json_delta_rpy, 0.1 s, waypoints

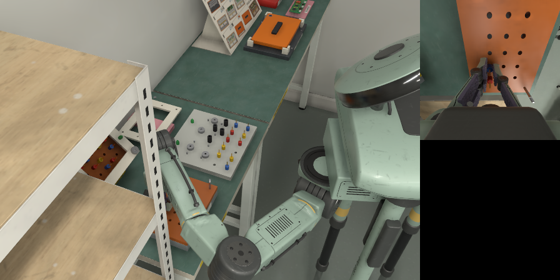R 650 -17 49, 0 0 -100, -94 33 0, 11. Base. Camera 451 755 1094, 6 -71 -71, -100 -8 0

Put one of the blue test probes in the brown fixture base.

{"arm": {"position": {"x": 0.1, "y": 0.0, "z": -0.7}, "rotation": {"roll": 0.0, "pitch": 0.1, "yaw": 0.5}, "grip": 0.17}, "base": {"forward": 0.2, "left": -0.3, "turn_left": 0.0}}
